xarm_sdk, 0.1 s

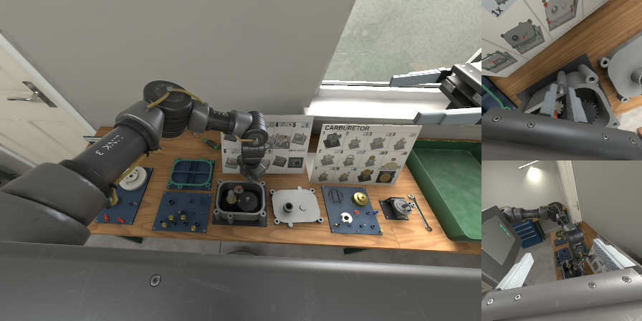R 411 -291 549, 10 97 -24, 99 -13 -8, 110. L 475 -17 92, 0 0 -100, -70 -71 0, 19. Base. Head 3 56. Camera 121 3 751, 56 3 -83, 5 -100 0
right.set_servo_cartesian([411.2, -290.9, 548.7, -161.2, -75.4, 64.5])
right.set_gripper_position(850)
left.set_servo_cartesian([475.0, -16.8, 92.4, 179.8, 0.2, -44.5])
left.set_gripper_position(145)
base.move(0.0, 0.0, 0.0)
head.move(2.9, 56.1)

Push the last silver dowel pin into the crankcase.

right.set_servo_cartesian([411.2, -290.9, 548.6, -161.2, -75.4, 64.5])
left.set_servo_cartesian([475.5, -9.6, 112.9, 179.8, 0.2, -43.5])
head.move(2.9, 56.0)
